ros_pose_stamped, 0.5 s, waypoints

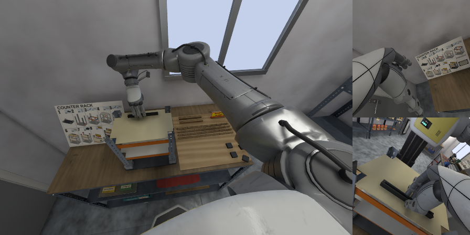R 605 -35 1157, -12 -2 -99, -98 18 11, 7, tips 17 39 134, 25 63 135, 7 62 135, -11 62 132. L 536 442 1433, 0 0 -100, -100 0 0, 104, tips 9 10 133, 25 -112 135, 7 -113 135, -11 -113 131. Base. Head -23 47. Camera 130 -28 1600, 63 -27 -73, -39 -92 0
right_pose: {position: {x: 0.6054, y: -0.0350, z: 1.1569}, orientation: {x: 0.639, y: -0.767, z: -0.028, w: 0.052}}
right_gripper: {position: 0.0071}
right_thumb: {thumb_x: 0.0167, thumb_y: 0.0392, thumb_z: 0.1337}
right_index: {index_x: 0.0254, index_y: 0.0629, index_z: 0.1353}
right_middle: {middle_x: 0.0066, middle_y: 0.0622, middle_z: 0.1354}
right_ring: {ring_x: -0.0112, ring_y: 0.0615, ring_z: 0.1316}
left_pose: {position: {x: 0.5364, y: 0.4425, z: 1.4334}, orientation: {x: 0.707, y: -0.707, z: 0.000, w: 0.001}}
left_gripper: {position: 0.1037}
left_thumb: {thumb_x: 0.0088, thumb_y: 0.0099, thumb_z: 0.1331}
left_index: {index_x: 0.0249, index_y: -0.1125, index_z: 0.1348}
left_middle: {middle_x: 0.0065, middle_y: -0.1126, middle_z: 0.1353}
left_ring: {ring_x: -0.0113, ring_y: -0.1132, ring_z: 0.1313}
base: {forward: 0.0000, left: 0.0000, turn_left: 0.000}
head: {pan: -0.398, tilt: 0.819}

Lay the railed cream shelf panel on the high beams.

right_pose: {position: {x: 0.6058, y: -0.0351, z: 1.1308}, orientation: {x: 0.640, y: -0.766, z: -0.029, w: 0.052}}
right_gripper: {position: 0.0000}
right_thumb: {thumb_x: 0.0167, thumb_y: 0.0400, thumb_z: 0.1339}
right_index: {index_x: 0.0253, index_y: 0.0637, index_z: 0.1352}
right_middle: {middle_x: 0.0066, middle_y: 0.0630, middle_z: 0.1352}
right_ring: {ring_x: -0.0113, ring_y: 0.0613, ring_z: 0.1324}
base: {forward: 0.0001, left: 0.0001, turn_left: 0.000}
head: {pan: -0.400, tilt: 0.820}
